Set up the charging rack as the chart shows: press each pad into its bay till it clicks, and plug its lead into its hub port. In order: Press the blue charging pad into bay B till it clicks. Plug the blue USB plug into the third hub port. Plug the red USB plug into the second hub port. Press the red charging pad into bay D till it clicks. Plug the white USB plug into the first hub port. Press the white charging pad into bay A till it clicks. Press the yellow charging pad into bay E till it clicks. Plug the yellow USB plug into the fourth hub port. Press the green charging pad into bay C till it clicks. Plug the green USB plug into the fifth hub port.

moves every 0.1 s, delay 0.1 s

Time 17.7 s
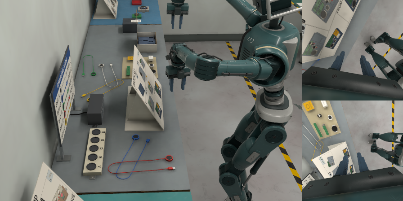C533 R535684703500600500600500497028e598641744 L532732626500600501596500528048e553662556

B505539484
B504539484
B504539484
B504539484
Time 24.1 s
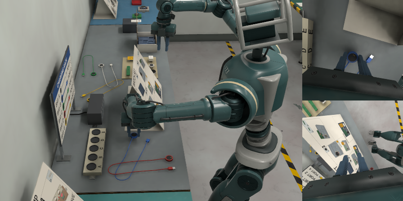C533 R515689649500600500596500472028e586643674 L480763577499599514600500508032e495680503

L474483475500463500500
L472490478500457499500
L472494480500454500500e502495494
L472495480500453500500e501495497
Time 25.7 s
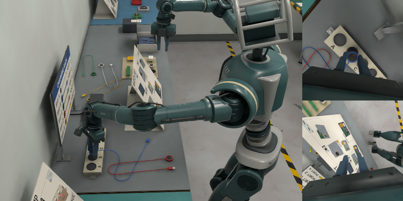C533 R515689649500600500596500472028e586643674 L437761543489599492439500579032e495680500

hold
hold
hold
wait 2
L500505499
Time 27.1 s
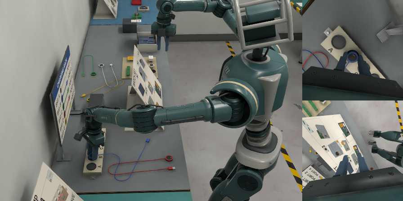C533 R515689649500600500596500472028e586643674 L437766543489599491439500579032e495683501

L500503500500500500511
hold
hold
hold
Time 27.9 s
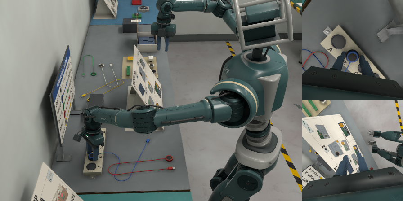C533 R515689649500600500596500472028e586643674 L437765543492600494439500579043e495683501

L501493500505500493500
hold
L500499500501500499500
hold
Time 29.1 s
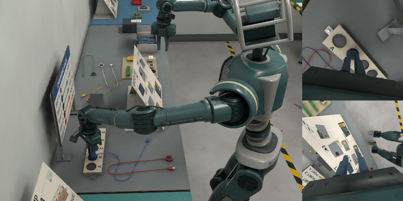C533 R515689649500600500596500472028e586643674 L437763543500600500439500579012e495684501

L500508501
hold
hold
hold
L500508500
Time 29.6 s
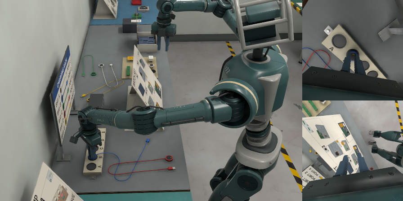C533 R515689649500600500596500472028e586643674 L437764543500600500438500579012e495685502

L500511500
L500514500
L500516500e499504505
hold
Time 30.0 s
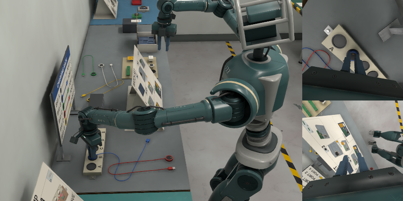C533 R516689649499600500596501472028e586643674 L437764543500600500438500579012e495685502

hold
hold
hold
R495507483 L502504500500500499536
R493515465 L503491501
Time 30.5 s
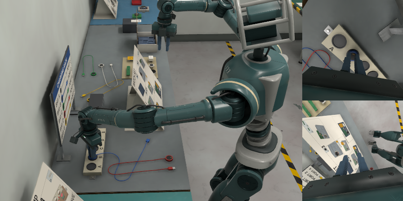C533 R516689649499600500596501472028e586643674 L437764543500600500438500579012e495685503

R493519453 L504476501501500500500
R495520447e478499481 L505465500
R495521444e476498476 L505469500
R493522444e475500474 L503478499
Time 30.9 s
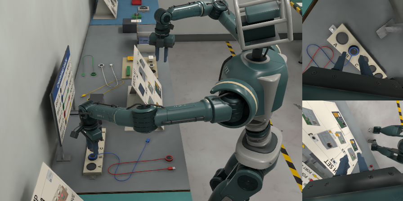C533 R513697630500600500596500472028e578643668 L439756543500600500438500579043e495680498

R493523444e473503472 L501489499
R494523444e473505469
R494523445499500500500e474507466
R494523444e475509462 L500500500
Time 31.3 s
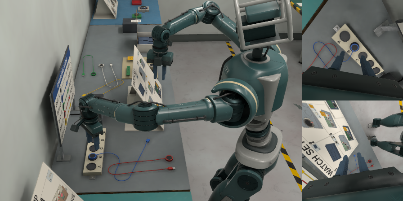C533 R510707605500600501596500472028e567644655 L440749543500600500438500579048e496677496

R493524444e476512460
R492527448e478515459
R488537461e480522465
R484547476e482530473
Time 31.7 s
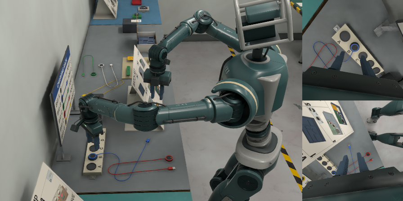C533 R507718581500600500596500472028e556649637 L440749543500600500438500579048e496677496

R481554488e485535480
R480554497e488536484
R483547501e491532487
R487535501
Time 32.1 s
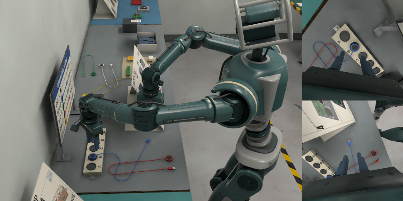C533 R500740573500600500596500472028e549664626 L440749543500600500438500579048e496677496

R493519502500501500500
R498506501
hold
hold
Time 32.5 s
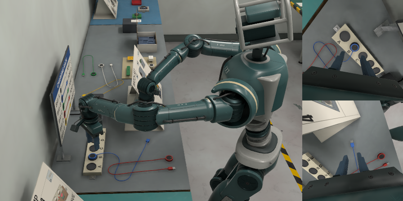C533 R496750573500600500596500472028e548671624 L440749543500600500438500579048e496677496

hold
R500518503500501501500
R501536505500503501500
R502543504
R501540503501501500500e501531499
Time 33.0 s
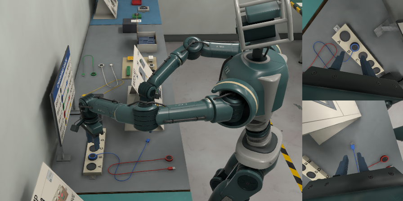C533 R497757574500600500595500470028e547675624 L440749543500600500438500579048e496677496

R501530501
R501519500
R500512500e501512499
R500509500e502513502
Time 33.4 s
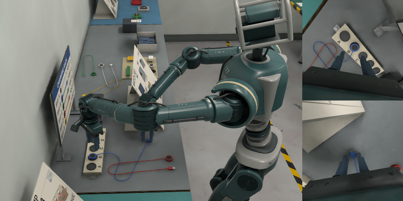C533 R497771575500600501595501469028e547686623 L440749543501600500438500579048e496677496

R500506501e501508501
hold
hold
hold
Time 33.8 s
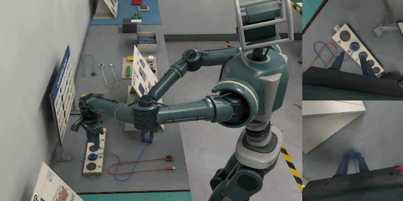C533 R497772575500600500595500469028e548689623 L440749543500600500438500579048e496677496

R500503499
R500500499500500500472
R500499498
hold
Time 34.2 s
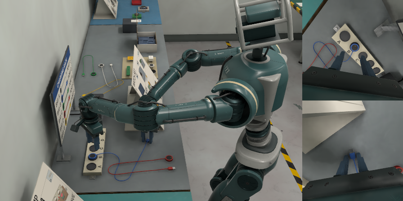C533 R497772575500600500595500469021e548689623 L440750543501600500438500579048e496677496

hold
hold
hold
R500498501
R500486500
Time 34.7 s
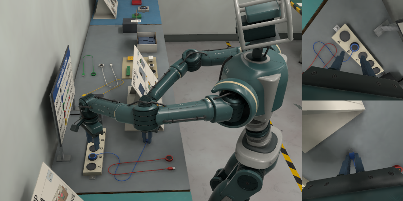C533 R497772574500600500595500469014e548688623 L440749543500600500438500579048e496677496

R500472500
R500464500500499500500
R500461499500496500500e499475507
R499458497500488500500e500474502
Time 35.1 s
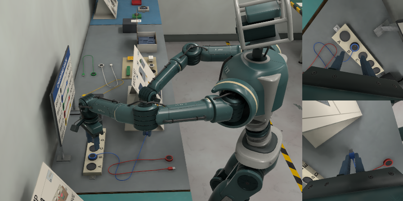C533 R497759575499600500595501470014e547682626 L440749543501600500438500579048e496677496

R498457497500482500500e501477502
R497463497500481499500e502483500
R497472497500484499500
R499485498500490500500
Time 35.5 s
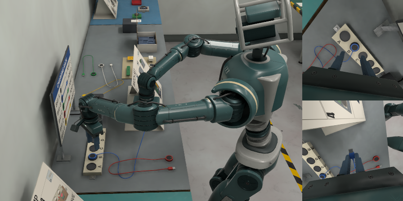C533 R496742573500600500600500495014e548672626 L440749543500600500438500579048e496677496

hold
hold
hold
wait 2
B504497507
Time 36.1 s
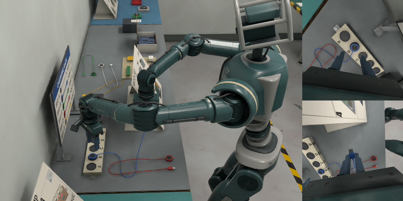C533 R496740573500600500600500501014e548671626 L440749543500600500438500579048e496677496

B512491519
B521485532
B528479543
B534475552
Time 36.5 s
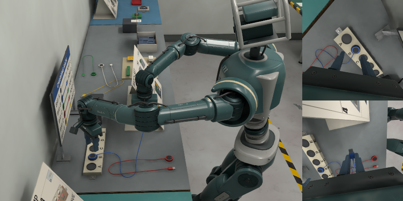C533 R493740572499600500600501506014e542671628 L438749539500600500434500575048e497677495

B539472560
B543470566
B544469568
B544469567
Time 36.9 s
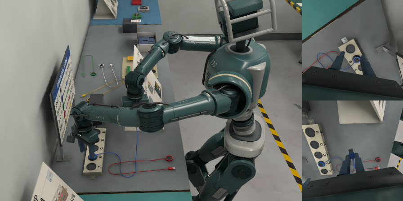C533 R482740569500600500597500524014e521671633 L435749527500600500422500562048e501677495

B542470564
B538473558
B533477551
B526482540
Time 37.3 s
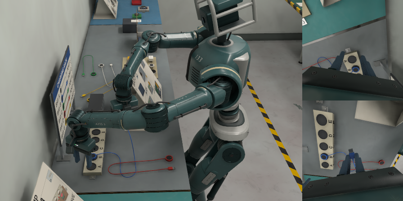C533 R472740564500600500591500543014e497671634 L434749513500600500411500545048e504677495

B518486529
B509492516
hold
hold
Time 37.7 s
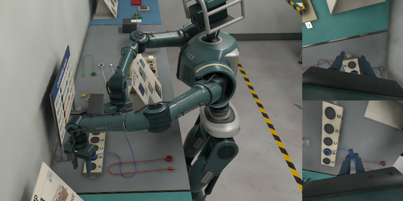C533 R467740561500600500586500551014e486671633 L434750507501600500407500537048e506677495

hold
hold
hold
R489501511500487500500
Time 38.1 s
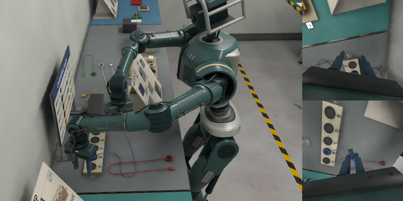C533 R468740561500600500586500551014e486671633 L434750506500600500407500537048e506677494

R478503523500473500500
R470505532500464500500
R466505538500459500500e491504529
R469505544500461500500
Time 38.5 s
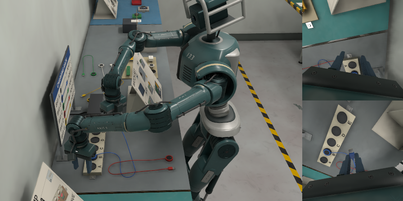C533 R459741570500600500564500577014e483673640 L434749506500600500407500537048e506677495

R476506549500468501500
R485507553501477501500
R493506554501484500500e498497549
R497506553500489500500e501495548
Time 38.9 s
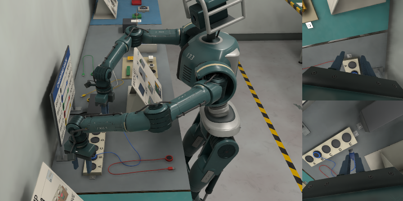C533 R448744591499600500520500598014e479674659 L434749506500600500407500537048e506677495

R498506553500491500500
R499507554501492499500
R499507553501492499500
R499505545500494500500
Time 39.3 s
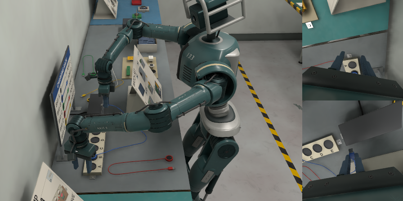C533 R447746615500600500504500600014e481673680 L434749506500600500407500537048e506677494

R499504533500495500500e509498526
R500502518
R500500505
hold
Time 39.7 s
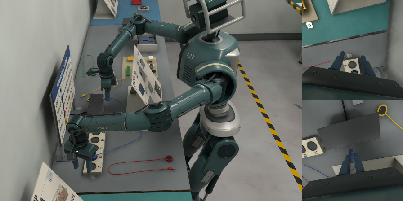C533 R447748630500600499496501600014e485673692 L434749507500600500407500537048e506677495

hold
hold
R503510501
R506521502
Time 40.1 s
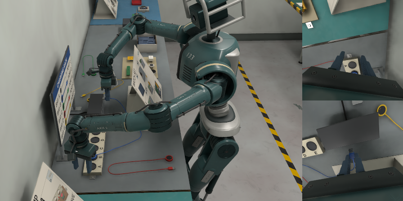C533 R447749630500600500497500600014e485673692 L434749506500600500407500537048e506677495

R506526503
R504525502
R501522501
R498518500
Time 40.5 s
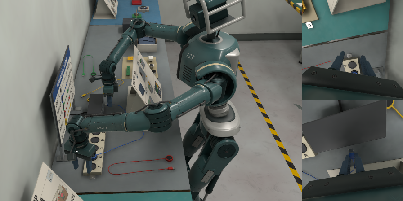C533 R450760631500600500497500600014e485678693 L434749506500600500407500537048e506677495

R498510500
R500504500
hold
hold
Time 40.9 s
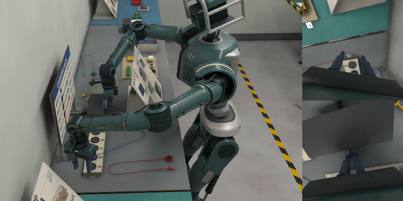C533 R449764631500600500496500600014e485681692 L434749506500600500407500537048e506677495

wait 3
R496499499501499498500
R492499498501499496500
R492499499
R495499500500500499500
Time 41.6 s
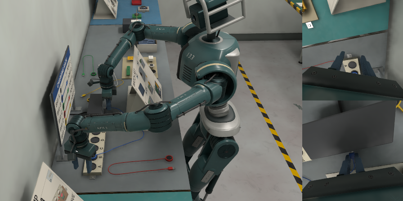C533 R447763630503600501496500600014e484682690 L434749506500600500407500537048e506677495

R497499500
R498500501
R498501500
R498501499
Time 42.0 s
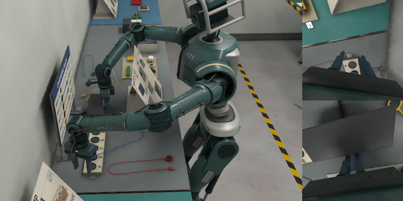C533 R446763630505600500495500600014e484682689 L434749506500600500407500537048e506677495

R497501499
R496501500
Re499498498
hold
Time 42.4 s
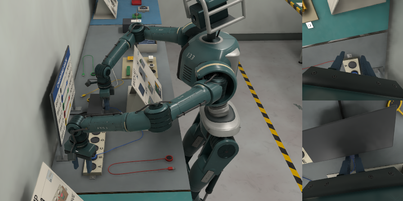C533 R446763630505600501496500600014e483682688 L434749506500600500407500537048e506677495

hold
hold
R494500500
R490500500
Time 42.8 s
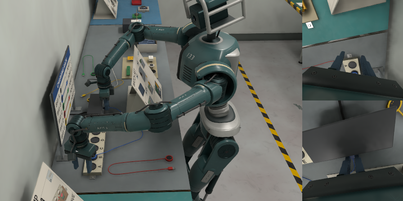C533 R445763630505600501496500600014e483682688 L434749506500600500407500537048e506677495

R488500499
R487500500
hold
hold
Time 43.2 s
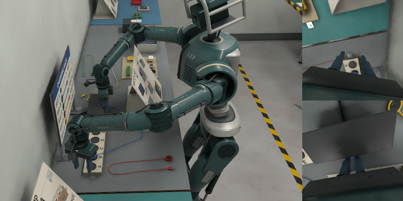C533 R444763630507600501495499600014e483682687 L435749507500600500407500537048e506677495

hold
R497500500
R501500500
R502499500
